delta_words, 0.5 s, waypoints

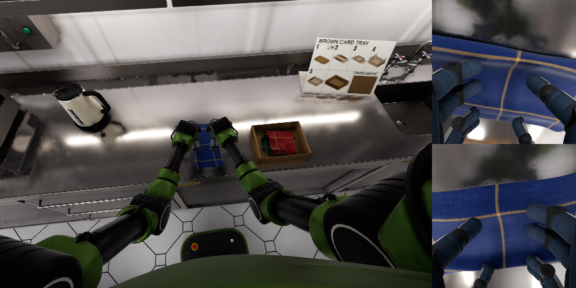R -17 886 501, -14 99 -4, 10 -2 -99, 46, tips 0 -32 145, 12 31 146, -12 31 146. L -95 884 492, 15 99 -1, -17 4 98, 46, tips 0 32 145, 12 -31 147, -12 -31 147. Base. Camera 917, 0 88 48, 100 0 0

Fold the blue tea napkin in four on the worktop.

R left 1 down 13 tipnear 1 close 1t500500499i500500500m500500500 L right 1 down 15 tipaway 0t500500500i500500500m500500500 B500500500
